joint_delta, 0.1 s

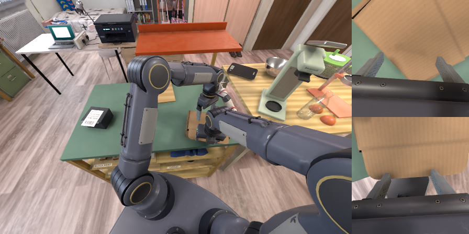R joints -66 33 -29 112 -6 43 26, 363 25 104, 16 5 -99, 29 -96 0, 80. L joints -17 42 1 78 -14 72 -90, 512 77 114, -11 -8 -99, -91 42 7, 105. Torso joints 462. Base. Camera 40 33 649, 56 27 -79, 43 -90 0

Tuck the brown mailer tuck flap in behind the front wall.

R505508502504502486498500 L553509513475479522368500 B500500500
